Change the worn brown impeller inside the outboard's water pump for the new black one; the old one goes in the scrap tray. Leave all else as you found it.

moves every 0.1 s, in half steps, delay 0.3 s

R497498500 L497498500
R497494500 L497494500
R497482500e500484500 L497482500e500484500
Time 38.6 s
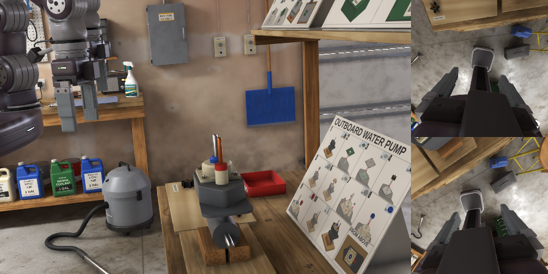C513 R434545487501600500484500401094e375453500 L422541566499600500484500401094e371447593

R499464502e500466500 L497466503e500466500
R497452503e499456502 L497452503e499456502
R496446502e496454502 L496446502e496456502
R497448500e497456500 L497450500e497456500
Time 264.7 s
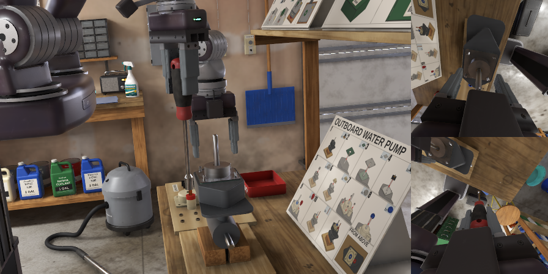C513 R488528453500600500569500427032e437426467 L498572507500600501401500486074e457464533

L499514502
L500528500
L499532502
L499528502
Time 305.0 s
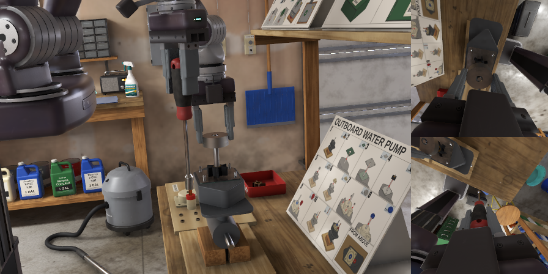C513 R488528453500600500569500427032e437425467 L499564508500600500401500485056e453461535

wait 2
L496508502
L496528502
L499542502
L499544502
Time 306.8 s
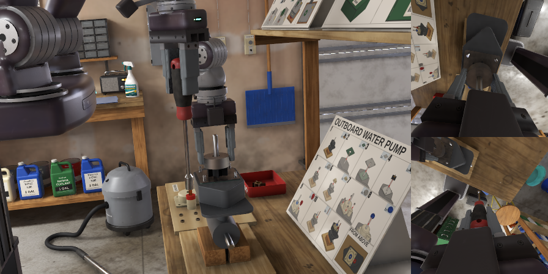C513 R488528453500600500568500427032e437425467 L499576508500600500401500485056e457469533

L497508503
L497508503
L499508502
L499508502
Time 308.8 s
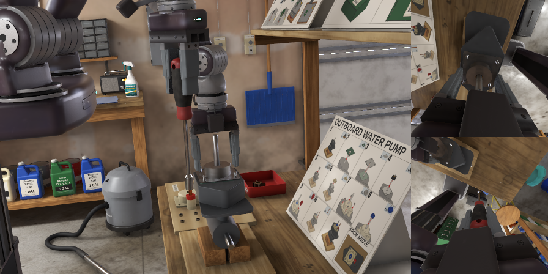C513 R488528453499600500569500427032e437426467 L499577508500600500401500485074e457471533

L477490605
L470502610
L467508610
L464514608502500501500
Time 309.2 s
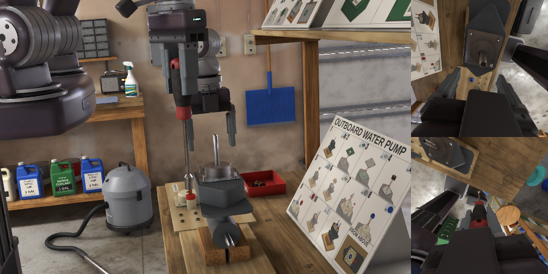C513 R488528453500600500569500427032e437425467 L496570521501600500401501486084e454462540

L463520606
L465530603
L468540600
L472552595
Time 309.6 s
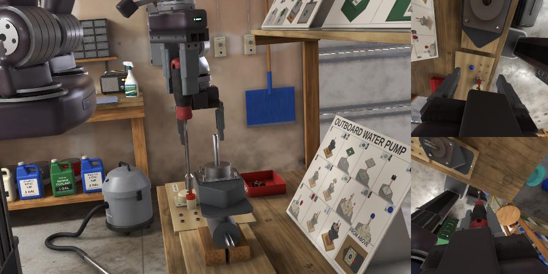C513 R488528453499600500568500427032e437426467 L490573544500600499401500486084e452458552

L473564591
L476572586
L479574583
L477574582
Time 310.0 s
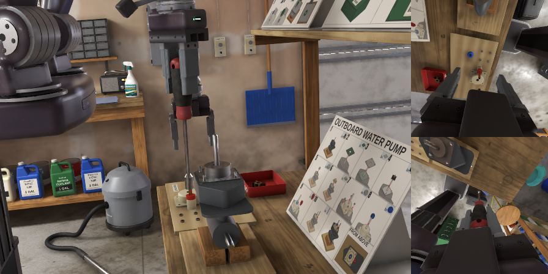C513 R488528453500600500568500427032e437426467 L484582564500600499401500486084e454461564

L477576582
L476576581
L477574576
L483566556
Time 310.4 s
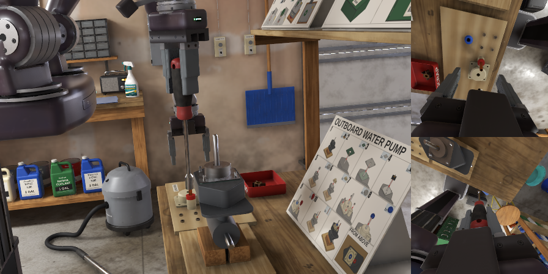C513 R488528453500600500569500427032e437425467 L480598581499600499401499486084e459472576

L490556531
L494540513503500500500
L497524503
L497510500
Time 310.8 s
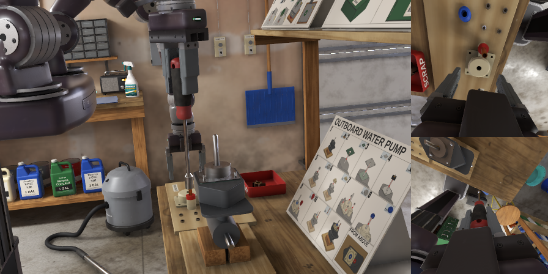C513 R488528454500600500568500427032e437425467 L476613594499600499401499486084e460486588

hold
L497500500
hold
L500502500
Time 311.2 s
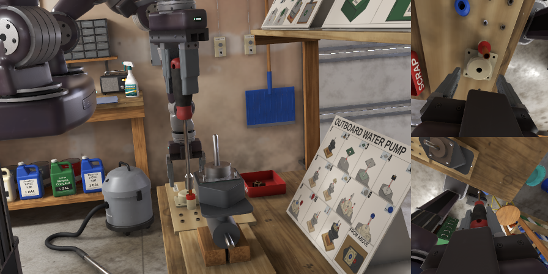C513 R488528453500600500569500427032e437425467 L476617595499600500401499486084e461492589

L500516497
L500530497
L500536497
L498534499
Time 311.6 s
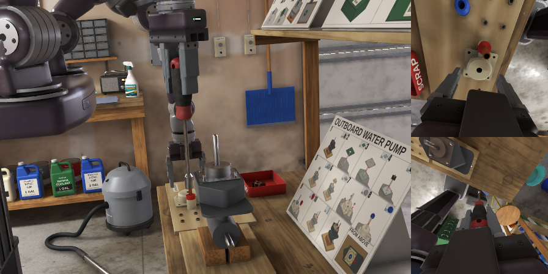C513 R488528454500600500569500427032e437425467 L476618595499600500401499486084e461493589

L498528499
L498518499
hold
hold
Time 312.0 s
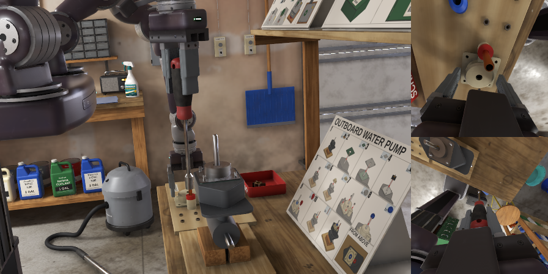C513 R488528454500600500569500427032e437425467 L476626594499600500401499486084e462500589

hold
L497498500500500500460
L499498502500500500460
L499500502500500500460
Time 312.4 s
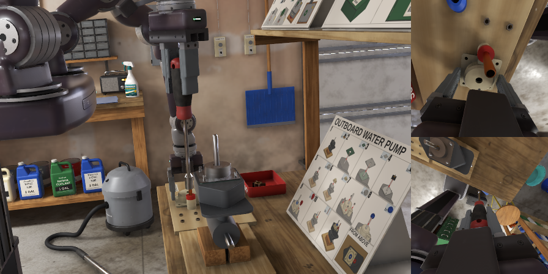C513 R488528454500600500568500427032e437425467 L476627594499600500401499486084e462502589

L498500499500500500490
L498498499500500500490
L497498500500502500490
hold
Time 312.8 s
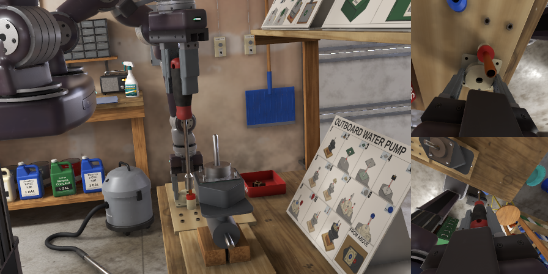C513 R488528454500600500568500427032e437425467 L476627594499600500401499486066e462502589

hold
hold
hold
hold
hold
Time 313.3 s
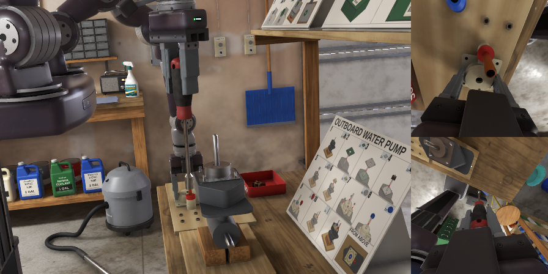C513 R488528454500600500568500427032e437425467 L476627594499600500401499486066e462502589

hold
L500498497
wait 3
L497476500
L497448497
L499422492
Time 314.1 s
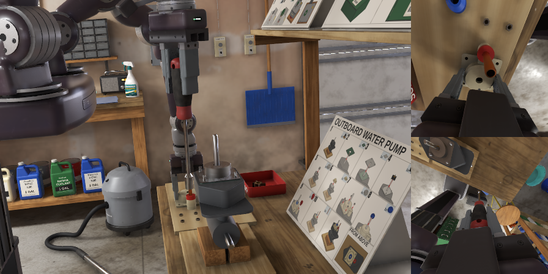C513 R488528454500600500569500427032e437425467 L476627594499600500401499486066e463502589

Re498500499 L502406481e484416479
L508400465
L510404449
L514408439
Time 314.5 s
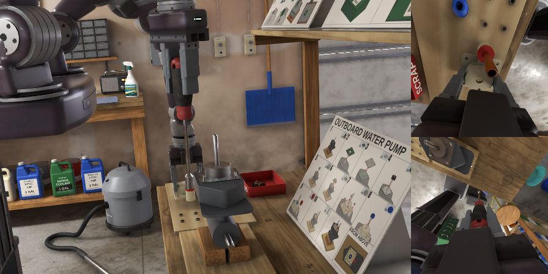C513 R488528454499600500568500427032e437425467 L477618594500600500401500486066e462493588

L515410437
L515412437
L513412436
L513410436
